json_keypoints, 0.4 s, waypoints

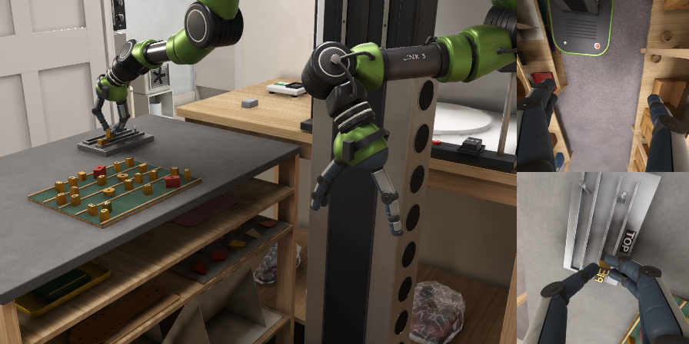R 88 -729 72, 0 -19 -98, -47 86 -17, 10, tips 0 -14 145, 12 11 146, -12 15 146. L 224 189 139, 0 0 -100, 0 100 0, 126, tips 0 75 145, 12 -74 147, -12 -74 147. Base. Camera 955 643 533, -69 -63 -36, -68 74 0
{"right": {"points": [87.1, -705.7, 189.6, 94.6, -741.9, 74.5, 80.5, -716.2, 69.3], "thumb": [0.0, -14.0, 145.0], "index": [11.5, 10.5, 145.8], "middle": [-11.5, 15.3, 146.5]}, "left": {"points": [223.4, 189.1, 258.7, 223.8, 262.0, 138.5, 223.2, 115.9, 138.8], "thumb": [0.0, 75.2, 145.4], "index": [11.5, -74.1, 146.5], "middle": [-11.5, -74.1, 146.5]}, "base": [0.0, 0.0, 0.000]}

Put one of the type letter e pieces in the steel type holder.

{"right": {"points": [85.2, -706.8, 187.0, 93.9, -738.8, 71.2, 84.2, -721.7, 67.5], "thumb": [0.0, -11.0, 144.0], "index": [11.5, 11.1, 145.7], "middle": [-11.5, 10.4, 144.7]}, "left": {"points": [223.3, 189.4, 258.6, 223.8, 262.1, 138.5, 223.2, 116.0, 138.8]}, "base": [0.0, 0.1, 0.000]}
